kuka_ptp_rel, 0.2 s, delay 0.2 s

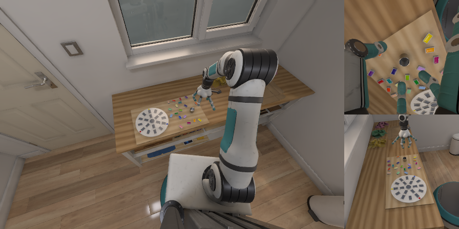R joints -2 38 97 0 44 -116, 620 23 158, 0 0 -100, -47 88 0, 77, tips 0 -54 147, 113 -36 129, 25 35 147, -25 35 147, -113 -36 129. Torso joints 693. Camera 12 193 886, 54 5 -84, 9 -100 0

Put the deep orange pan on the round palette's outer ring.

PTP_REL {A1 -0.25, A2 4.39, A3 -4.61, A4 -0.12, A5 0.65, A6 -3.71}
GRIP(44.1)
SET_thumb({thumb_x 0.0, thumb_y 6.6, thumb_z -0.9})
SET_middle({middle_x -4.0, middle_y -5.5, middle_z -0.9})
SET_ring({ring_x 3.9, ring_y -5.5, ring_z -0.9})
